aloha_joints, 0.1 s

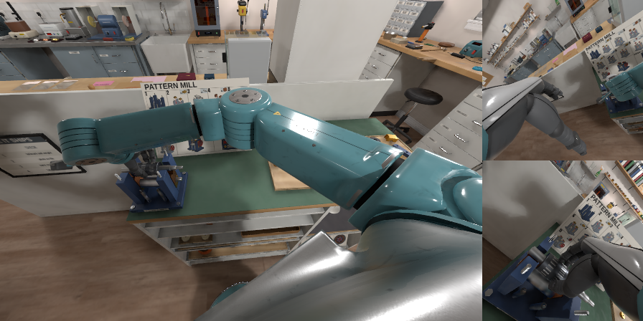R joints 93 -6 -91 72 50 -96 101, 545 53 1001, 0 -1 -100, 90 -43 0, 35, tips 16 22 124, 24 72 125, 6 72 125. L joints 120 48 -57 109 89 -115 59, 414 230 1322, 0 0 -100, -100 0 0, 96, tips 15 12 123, 21 -106 124, 4 -106 125. Torso joints 327. Base. Head -30 48. Camera 130 -39 1381, 58 -34 -74, -50 -87 0
[2.098, 0.829, -0.990, 1.907, 1.556, -2.008, 1.030, 1.00, 0.015, 0.012, 0.123, 0.021, -0.106, 0.124, 0.004, -0.106, 0.125, 1.617, -0.104, -1.592, 1.251, 0.879, -1.684, 1.770, 0.36, 0.016, 0.022, 0.124, 0.024, 0.072, 0.125, 0.006, 0.072, 0.125, 0.327, 0.000, 0.000, 0.000, -0.523, 0.836]

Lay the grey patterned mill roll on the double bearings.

[2.094, 0.833, -0.990, 1.915, 1.556, -2.005, 1.034, 1.00, 0.015, 0.012, 0.123, 0.021, -0.106, 0.124, 0.004, -0.106, 0.125, 1.613, -0.105, -1.602, 1.248, 0.880, -1.674, 1.776, 0.21, 0.021, 0.063, 0.107, 0.022, 0.051, 0.119, 0.005, 0.052, 0.117, 0.329, 0.000, 0.000, 0.000, -0.523, 0.836]
